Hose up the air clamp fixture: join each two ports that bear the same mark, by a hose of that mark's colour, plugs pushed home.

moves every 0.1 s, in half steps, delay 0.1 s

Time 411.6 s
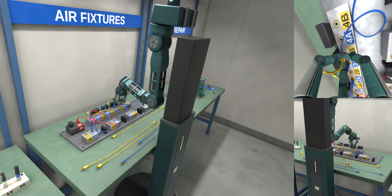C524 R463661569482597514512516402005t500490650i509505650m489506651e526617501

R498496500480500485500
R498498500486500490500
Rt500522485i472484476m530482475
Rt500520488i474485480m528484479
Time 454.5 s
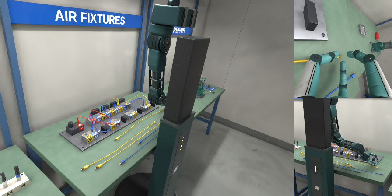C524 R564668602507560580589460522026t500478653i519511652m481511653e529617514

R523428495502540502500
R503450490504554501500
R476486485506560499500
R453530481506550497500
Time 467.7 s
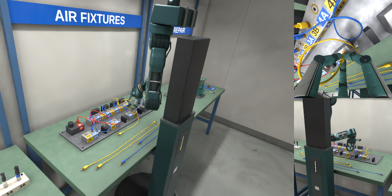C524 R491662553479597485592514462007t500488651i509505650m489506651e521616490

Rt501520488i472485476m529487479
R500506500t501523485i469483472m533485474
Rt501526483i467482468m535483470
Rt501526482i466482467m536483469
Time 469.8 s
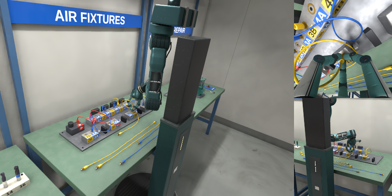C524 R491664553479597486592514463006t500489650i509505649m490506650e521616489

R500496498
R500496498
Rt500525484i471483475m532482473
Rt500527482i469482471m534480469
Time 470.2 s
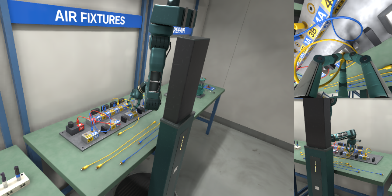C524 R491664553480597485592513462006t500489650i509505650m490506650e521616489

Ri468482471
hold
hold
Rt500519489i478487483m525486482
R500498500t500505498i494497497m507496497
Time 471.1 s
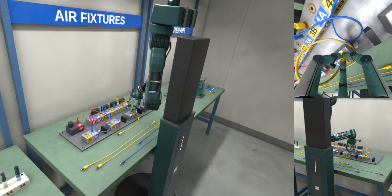C524 R491663553479597485592514462011t500486651i512507651m488507652e521616489

R505428505t500497499i502501499m498501499
R507408505500498500500t500496500i504502500m496503500
R493396497505488503500t500495502i505503502m495503501
R475398483509474509500t500496502i505503502m496503501
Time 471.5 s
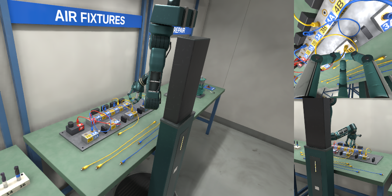C524 R492647554479597486592514464016t500483650i513508650m486508651e521616493

R448430461514454514500t500496502i504502502m497502501
R429466442519436517500
R421486431521426519500
R424494426521424521500
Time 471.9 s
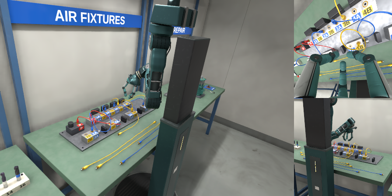C524 R481635545475596489597526500024t500479652i518510652m482510652e522617496

R428496426522426523500
R434496423522426523500
R437496418524426525500
R441496416524428525500
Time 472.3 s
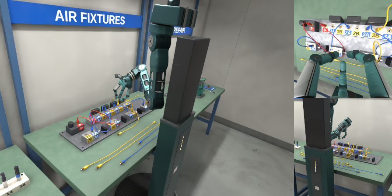C524 R467633529466594489577534553025t500479652i518510652m482510652e526616494

R447494413524428525500
R451494412524428527500
R456496409524428529500
R462498407525430531500
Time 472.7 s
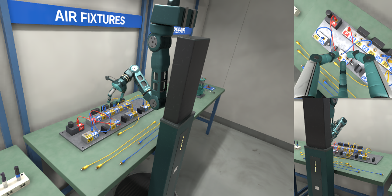C524 R456632511457589486534531589025t500479652i518510652m482510652e530616496

R470500405523430533500
R476502403523430533500
R480504402523432535500
R483504401524434537500
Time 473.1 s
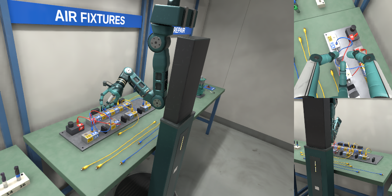C524 R450631491446581477482516597025t500479652i518510652m482510652e533616500

R487504401524434539500
R490506402524434541500
R490506406522436539500
R493506414519440536500
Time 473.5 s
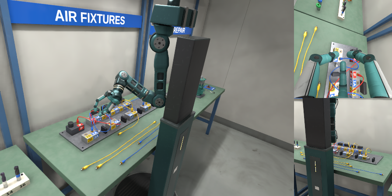C524 R448632471439570463439488578025t500479652i518510652m482510652e533617505

R495504428517448532500
R498504442514458526500
R498500456511470519500
R500500470508480513500
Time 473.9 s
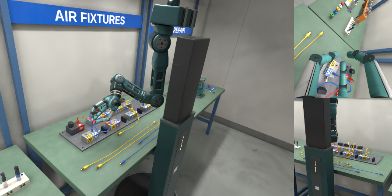C524 R447632456440562450422465551025t500479652i518510652m482510652e527617507

R500500486503488508500
hold
R500500500
hold
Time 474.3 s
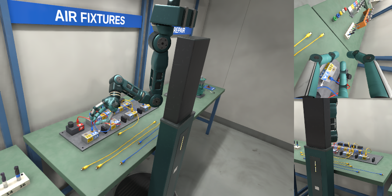C524 R447632453441560447420460544025t500479652i518510652m482510652e525617507

hold
B497500504
B492500512
B485500522
B479499531
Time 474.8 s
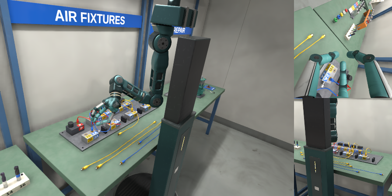C524 R449632450442560445419460543025t500479652i518510652m482510652e526617506

B473499540
B468499547
R504500497 B463498554
B458498561
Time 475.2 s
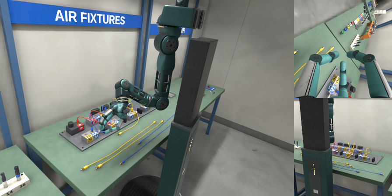C524 R465632433449560439414460533025t500479652i518510652m482510652e534617499

B454497567
B450497572
B447496577
B445496579
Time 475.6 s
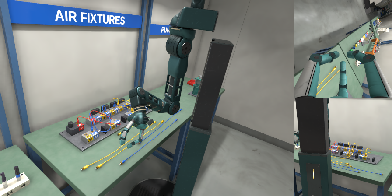C524 R495632410462560430409460515025t500479652i518510652m482510652e549617488

B443495582
B441495584
B440495585
B441495584
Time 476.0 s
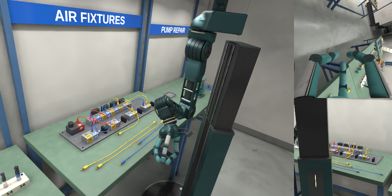C524 R538632390480560423408460493025t500479652i518510652m482510652e571617480

B442495584
B444495581
B446496577
B448496573
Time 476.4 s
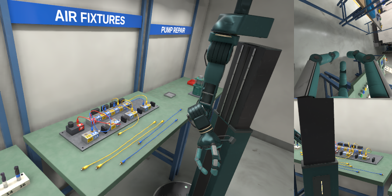C524 R584632382499560420413460471025t500479652i518510652m482510652e594617476

B451496569
B455496564
B460497557
B465497549
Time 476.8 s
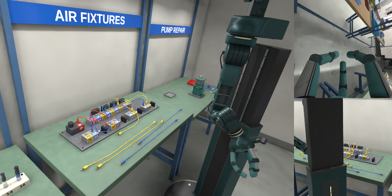C524 R623632384515560422421460454025t500479652i518510652m482510652e614617478

B470498542
B475498534
R496500499 B481499525
B487499517
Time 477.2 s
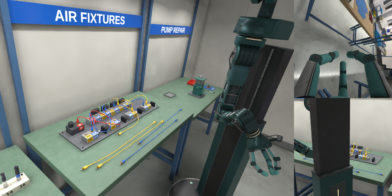C524 R646632388525560424427460445025t500479652i518510652m482510652e627617482

R496500499 B494499508
B499499501
B503499495
B506499489
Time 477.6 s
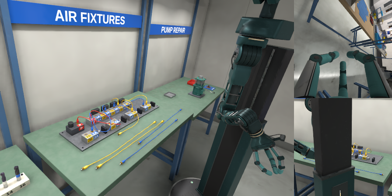C524 R649632390526560424428460444025t500479652i518510652m482510652e630617483

B509499481
B511499474
R498500500 B513499467
B516499461
